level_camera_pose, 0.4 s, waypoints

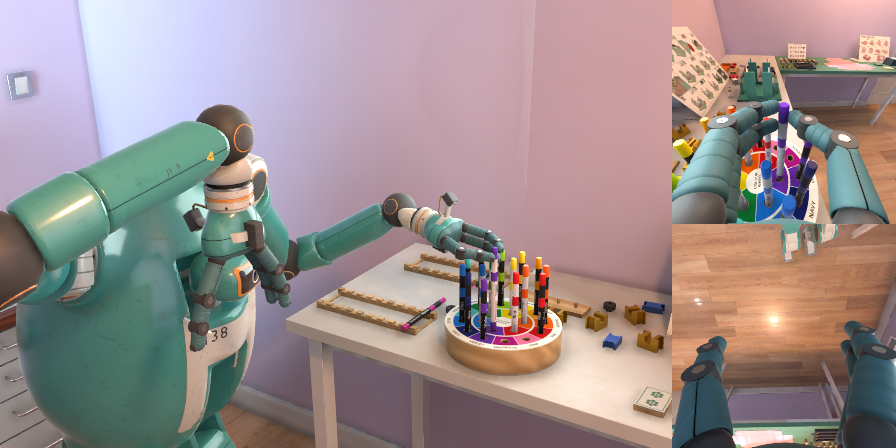R -143 430 893, 0 100 0, 60 1 80, 126, tips 0 -75 146, 12 74 147, -12 74 147. L 267 552 1360, 69 18 -70, -72 -1 -70, 8, tips 0 12 145, 12 -12 146, -12 -13 146. Base. Camera 764, -2 33 94, 100 5 0
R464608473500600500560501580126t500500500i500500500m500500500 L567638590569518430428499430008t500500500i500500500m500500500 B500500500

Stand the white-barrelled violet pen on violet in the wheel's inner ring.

R464608473499600500560501580126 L567641590566529431428499431000t500494498i500505498m500504498
